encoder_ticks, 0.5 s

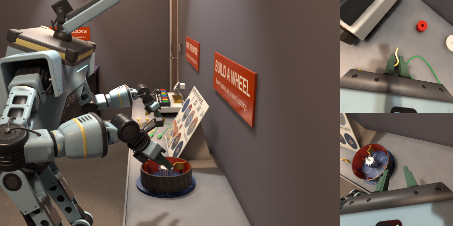R joints 25 72 -14 120 -103 49 -8, 469 -332 155, 54 44 -72, 63 -78 -1, 38. L joints 13 40 25 93 -147 70 12, 427 638 24, 47 26 -84, 49 -87 1, 11. Torso joints 467. Camera 496 -1443 630, -1 96 -27, 100 1 0
2337,2863,1885,3409,877,2609,1952,38,2192,2502,2331,3102,378,2844,2186,11,467

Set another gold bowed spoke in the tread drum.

2339,2863,1885,3409,877,2610,1952,41,2192,2506,2333,3108,380,2853,2190,0,467
